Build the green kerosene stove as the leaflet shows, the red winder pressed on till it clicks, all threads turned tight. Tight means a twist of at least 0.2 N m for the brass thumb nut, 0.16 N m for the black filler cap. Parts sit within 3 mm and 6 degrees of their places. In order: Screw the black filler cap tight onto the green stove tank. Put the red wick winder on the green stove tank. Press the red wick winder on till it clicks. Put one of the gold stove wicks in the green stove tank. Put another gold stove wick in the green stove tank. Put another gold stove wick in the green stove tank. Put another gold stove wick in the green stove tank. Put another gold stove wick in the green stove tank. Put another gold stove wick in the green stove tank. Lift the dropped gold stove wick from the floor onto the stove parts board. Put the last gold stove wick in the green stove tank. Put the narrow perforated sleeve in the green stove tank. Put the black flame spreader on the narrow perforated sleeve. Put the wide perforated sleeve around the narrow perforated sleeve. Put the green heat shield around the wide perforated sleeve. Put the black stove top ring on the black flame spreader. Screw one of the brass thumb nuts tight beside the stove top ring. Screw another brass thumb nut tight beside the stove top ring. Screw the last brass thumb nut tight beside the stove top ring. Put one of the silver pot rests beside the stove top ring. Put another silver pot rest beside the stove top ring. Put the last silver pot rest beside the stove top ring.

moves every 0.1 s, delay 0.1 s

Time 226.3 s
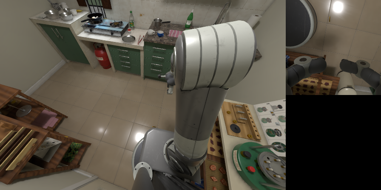C557 R552652365500600500512500599022t500476658i530622660m500521660r470624657e528526288

R500519500e500520500
R500519499e500520499
R500521500e500521500
R500520500e500521500
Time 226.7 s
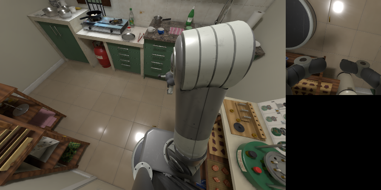C557 R551652365500600500512500599022t500476658i530622660m500521660r470624657e528527288

R501521500e500521500
R500521500e501521500
R500522500e500521500
R500520500e500521500
